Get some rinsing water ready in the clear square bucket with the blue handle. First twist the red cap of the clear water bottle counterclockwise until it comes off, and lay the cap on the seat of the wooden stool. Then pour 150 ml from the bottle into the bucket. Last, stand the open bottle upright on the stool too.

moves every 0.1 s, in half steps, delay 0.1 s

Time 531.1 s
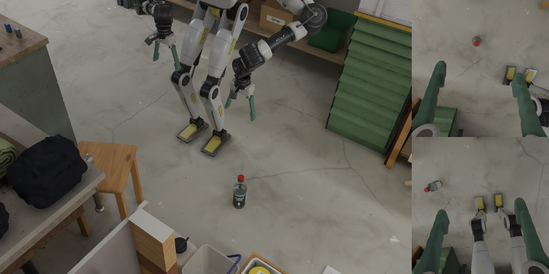C544 R452779656500600500421500561124e423741735 L536803596500600500421500561124e601697614

hold
R500500500497498500500 L500502500500510500500
R500498497496496502500 L502504501500524500495
R501496493493492502500 L503506500500544500500
R501492488489486501500 L504508501500566500495
R501492488486482502500 L506512502500582500500
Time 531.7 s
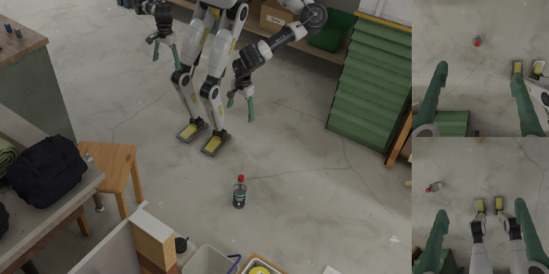C544 R452778655499600496418501557124e422741735 L536804596500600500437500578117e601697613

R501492488485482503500 L506512502500590500500
R501492488482482504500 L506512502500594500496
R503490487482482504500 L506512499500594500500
R503492487483482502497 L506514502500594500495
R503492487485480503500 L506514502500594500500
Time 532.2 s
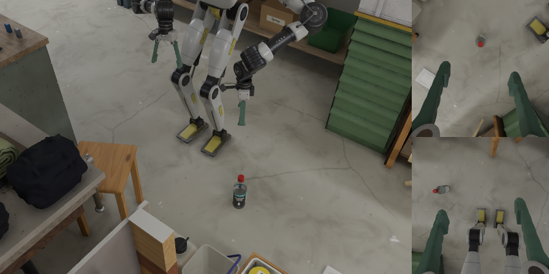C544 R452776652498598481409506542124e419742739 L538807596500600500516500599107e601695612

R503492487485482503500 L507512501500594500495
R501490486483482502500 L506512499499594502500
R501490486483482502500 L506512502500594500496
R501490488482482504500 L506512502500594500500
R501492488482480504500 L504512501500594500495
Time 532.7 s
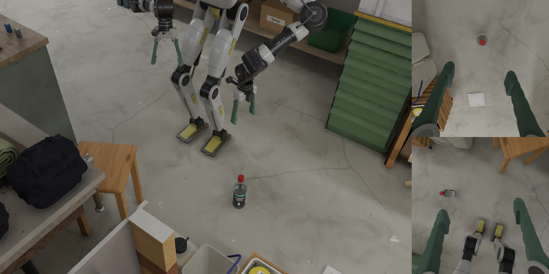C544 R453773648500594466403509525121e416743744 L539810596500600500586500552096e601694611

R503490487483480502497 L506514502500594500500
R503492487485482503500 L506514502500594500500
R503490487484482505500 L507512501500594500496
R503490487482482504500 L506512502502594501500
R503490487483482502500 L506512502502596501495
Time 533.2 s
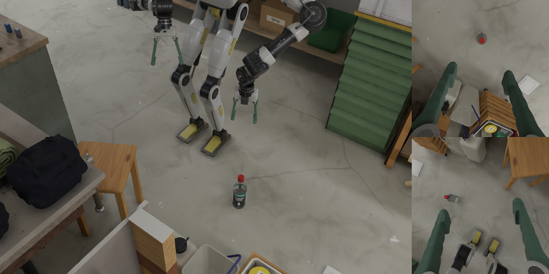C544 R453771644504588452400507506118e414743750 L541814597501600500595499468087e600693610

R504492488483482502500 L504514501499596502500
R504490488483482502500 L506514502499594502495e495492491
R503490487482482504500 L506514502500594500500
R503490487482482504500 L506512499500594500497
R500492487485482503500 L506512502500590500500
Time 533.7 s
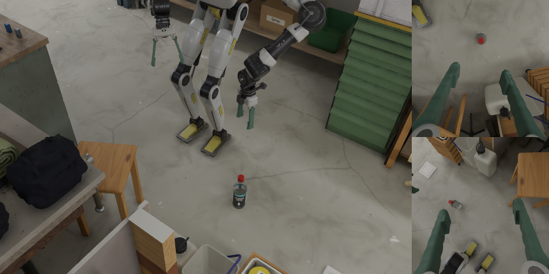C544 R454768641511580441401504488118e420745759 L543818597500600500536500407075e599691608

R501490488485484503497 L506510502500584500500
R503492492488486503500e546500523 L504508501500568500500
R499496494492490501500 L503506500500548500500
L503504500500526500500
R500498497 L503502500500510500497
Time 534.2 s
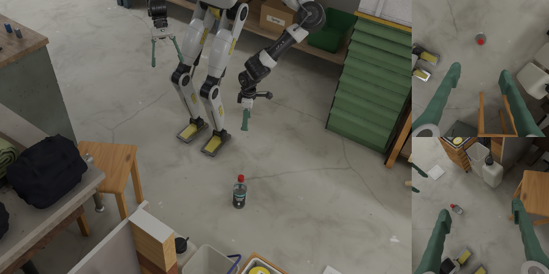C544 R455766639517574434403500475115e433745766 L544820597500600500476500403074e598691607

R500498500499500502500 L500500500500502500497
R500500500 L500500500500500500497
hold
L500500500
hold
hold
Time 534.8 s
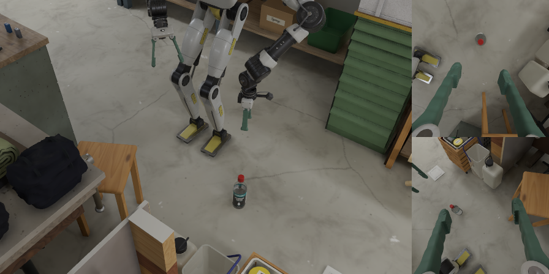C544 R455766639517573434403500475115e431745766 L544820597500600500474500403071e598691607

hold
R502506501 L500506503
R502516501501500498500e503514502 L500516503e502514501
R500524503e504526501 L503524502e503524500
R500530503e498534499 L503530502e504532498
R500534500e491538498 L500534500500500500500e503536500
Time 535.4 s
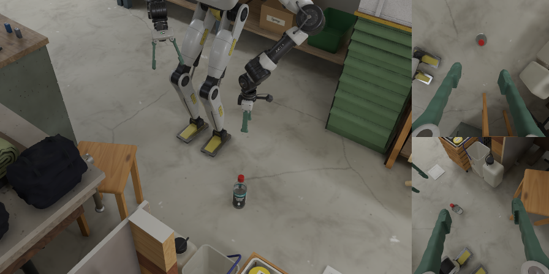C544 R455770639517574434403501475115e432748766 L544824598500600500474500403071e598694607

R500542500e488542499 L499542502e500544500
R500548500e487544500 L500548500e500548500
R500554500e486544502 L500552500e499550502
R500552500e489542501 L500550500e499548502
R500542500e490540497 L500544500e500542500
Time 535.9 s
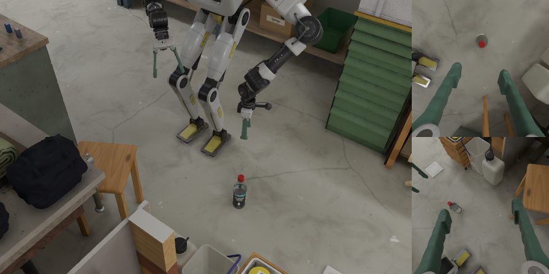C544 R455783639517574435403500475115e429759766 L544836598501600501474501403071e598706607

R500538500e491540498 L501540498500500500500e501540498
R500540500e491540498 L501540498e501540498
R500542497e491540498 L500542500e500542500
R501540498e492540497 L498540499e500540500
R500542500e491540498 L498540499e500540500
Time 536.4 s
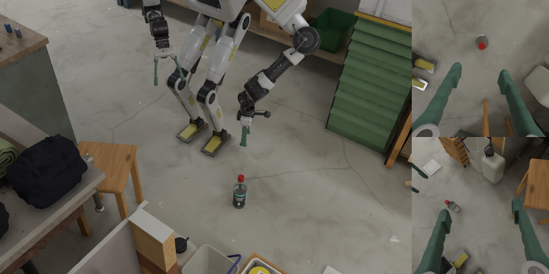C544 R455794639517573434403500475115e426769766 L544848598501600501474501403071e598717607

R500544500e491540498 L500542500e498542499
R498542499e491540498 L500542500e498540499
R500540500e491540498 L500540500e501540498
R500542500e491540498 L500542500e500540500
R499544502e491540498 L500544500e498542499
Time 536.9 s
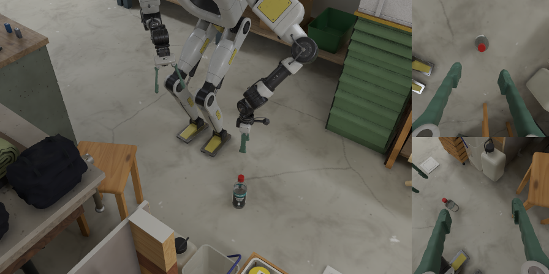C544 R455805639517573434403500475115e424780766 L544859598501600501474501403071e598728606

R497544500e491540498 L498546499e498542499
R500542500e490540497 L500542500e500540497
R501540498e490540497 L500540500e500538497
R500538500e491540495 L500538500e500538497
R500542500e490542497 L500542500e500542497
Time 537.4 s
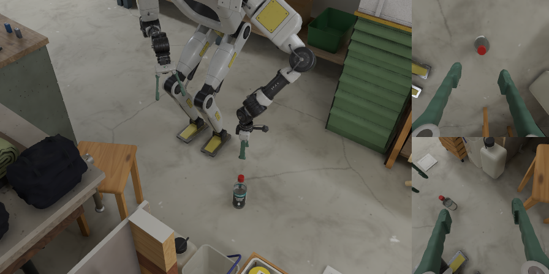C544 R455817639517573434403500475115e422791765 L544870598501600501474501403071e598739606

R500546500e488544496 L500546500e500544497
R500546500e486544495 L498546499e500544497
R498544499e486544495 L500544500e500542497
R498542499e486544495 L500542500e501540496
R500540500e486544492 L500542500e499540494
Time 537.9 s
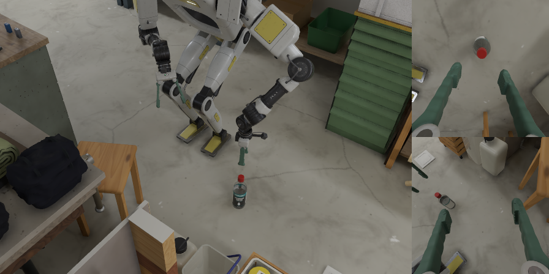C544 R455829639517573434403500475115e419802764 L544882598501600501474501403071e598750605

R500542500e486544492 L498542499e499540494
R500542500e485544491 L498540499e501540496
R498542499e483546489 L500542500e501540496
R500542500e483546489 L500542500e501540496
R500540500e483546487 L500540497e501538493
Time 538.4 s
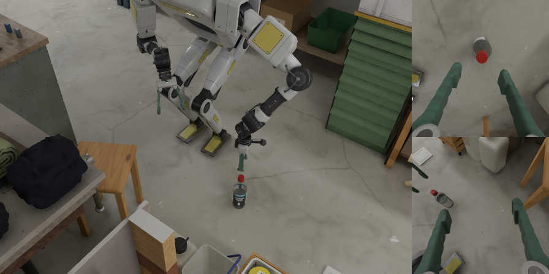C544 R455840639517573434403500475115e415814762 L544893598501600501474501403071e598761604

R500538500e484546485 L500538497e502538494
R500536500e483548482 L498536499e502536494
R498532499e478548476 L499532502e503532492
R498524499e481540475 L500524500e503524492
R498514499e492524484 L498516499499500502500e502516497
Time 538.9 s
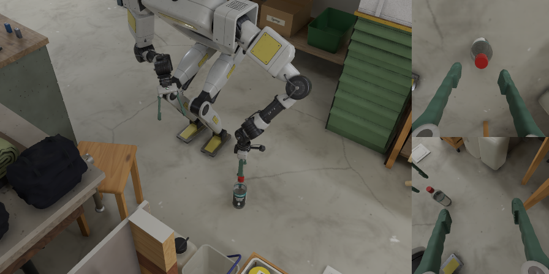C544 R455849639517573434403500475115e410827758 L544903598500600501474501403071e598771602

Re502510494 Le502508501
hold
hold
L500504500500500500493
L500516500
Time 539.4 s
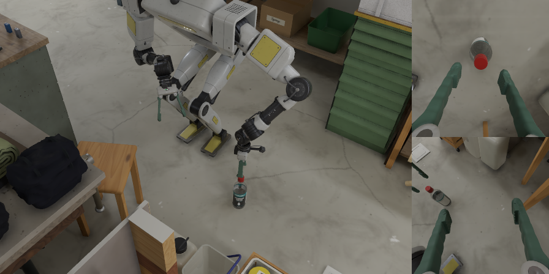C544 R455850639517573434403500475115e409830756 L544904597500600500474500403071e599773601

L500530503500500500489
L500544503
L500550503
L499548502
L500540500500500500492
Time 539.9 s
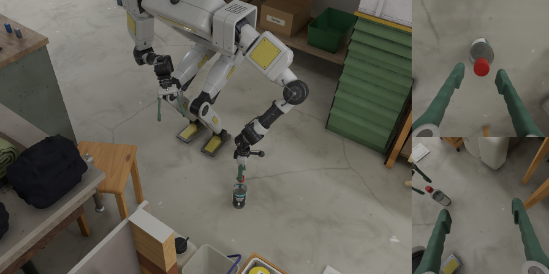C544 R455850639517573434403500475115e409830756 L544913598500600500474500403060e596779603

L501530498
L500524500
L500514500
hold
hold
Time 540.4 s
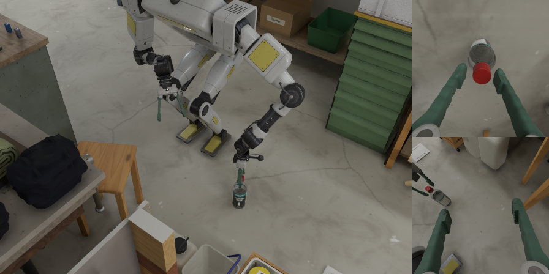C544 R455850639517573434403500475115e409830756 L544920598500600500474500403052e594785605

L502500501500500500460
L502500501500500500460
L500500500500500500460
hold
hold
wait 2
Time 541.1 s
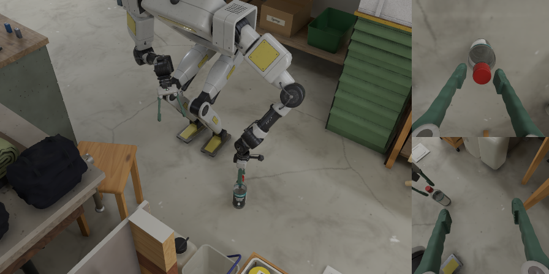C544 R455850639517573434403500475115e409830756 L544920598500600500474500403051e594784605

L500502500500500500460
hold
hold
hold
hold
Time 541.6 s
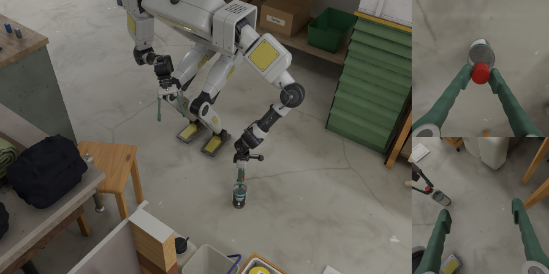C544 R455850639517573434403500475115e409830756 L544920598500600500474500403033e594784605

R501502498497500500500 L500484500500506500500
R502502497 L500462500500512500500
R504500495497500500500 L496438499500518500500
R504498495496500499500 L492422501500526500500
R504500495496500499500 L478422503500532500500
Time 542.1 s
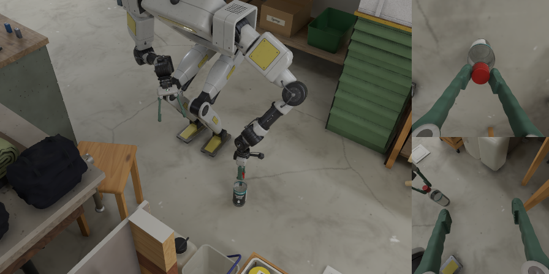C544 R455850638517572433403500475115e409830756 L543913598500600500466500406033e596779603

R505500494496498499500 L465430506500534500500
R506500492494498498500 L454442510501536498500
R506500492494498498500e511498519 L451448508501536498500
R505500491492498497500 L447450510500536500500
R507498491492500497500 L447448510500536500500
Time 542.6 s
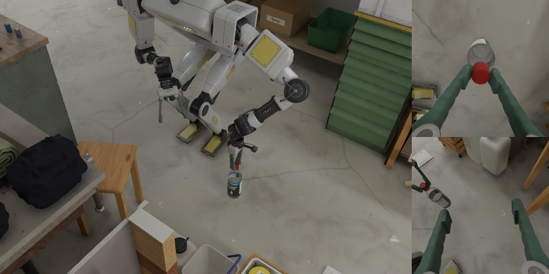C544 R456850636519569430403500474115e411830759 L534895600500600500439500421033e596774598

R507500491491500498500 L444448510500536500500
R506500489491498498500 L443450509502536501500
R506500489491498498500 L440450512501536498500
R507498488490498497500 L437448512501536498500e440524466
R510500487491498495500 L433448511500536500500e429512455
